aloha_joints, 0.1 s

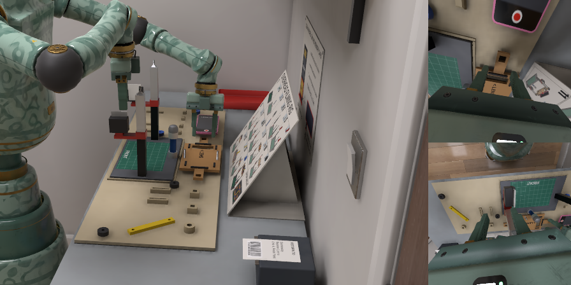R joints 86 41 -77 124 128 -121 115, 382 -140 240, 3 3 -100, -15 99 2, 48. L joints 72 20 -80 58 105 -87 -29, 576 126 57, 0 -20 -98, 100 0 0, 48. Torso joints 357. Base. Camera 656 -1549 741, -3 92 -39, 100 5 4
[1.264, 0.348, -1.390, 1.019, 1.832, -1.515, -0.503, 0.43, 1.510, 0.710, -1.344, 2.168, 2.232, -2.113, 2.009, 0.44, 0.357, 0.000, 0.000, 0.000]

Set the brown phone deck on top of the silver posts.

[1.263, 0.348, -1.390, 1.017, 1.833, -1.515, -0.504, 0.43, 1.415, 0.792, -1.243, 2.091, 2.211, -2.139, 1.652, 0.44, 0.357, 0.000, 0.000, 0.000]
